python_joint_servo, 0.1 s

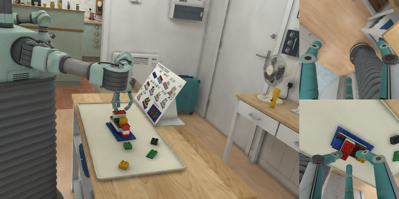R joints 79 73 -80 119 -130 112 -57, 393 -381 134, 0 -1 -100, -40 -91 1, 40, tips 0 -28 147, 24 14 147, -24 14 147. L joints 105 72 -93 109 -124 122 -49, 417 408 230, 0 0 -100, 70 -71 0, 142, tips 0 82 147, 71 -41 147, -71 -41 147. Torso joints 362. Base. Camera -472 -1247 648, 73 58 -35, 65 -75 12
right.servo_j([1.381, 1.274, -1.390, 2.080, -2.267, 1.954, -0.991])
right.gripper.move(0.040)
right.move_thumb(0.000, -0.028, 0.147)
right.move_index(0.024, 0.014, 0.147)
right.move_middle(-0.024, 0.014, 0.147)
left.servo_j([1.835, 1.252, -1.632, 1.908, -2.161, 2.130, -0.858])
left.gripper.move(0.142)
left.move_thumb(0.000, 0.082, 0.147)
left.move_index(0.071, -0.041, 0.147)
left.move_middle(-0.071, -0.041, 0.147)
torso.move(0.362)
base.move(0.000, 0.000, 0.000)

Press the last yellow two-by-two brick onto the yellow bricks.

right.servo_j([1.382, 1.409, -1.370, 2.119, -2.237, 1.956, -0.973])
right.gripper.move(0.041)
right.move_middle(-0.025, 0.015, 0.147)
left.servo_j([1.836, 1.253, -1.632, 1.910, -2.161, 2.130, -0.857])
